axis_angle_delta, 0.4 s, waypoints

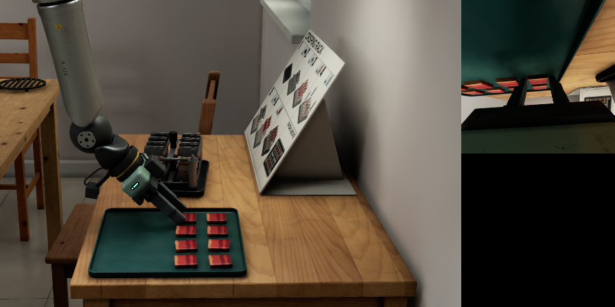R 580 -61 21, 71 -1 -71, 2 100 0, 41. Base. Camera 600 -1338 564, 6 95 -31, 100 -5 2

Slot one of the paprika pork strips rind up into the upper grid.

position: 0.0 0.0 0.0; gripper: 3.7
base: 0.0 0.0 0.0
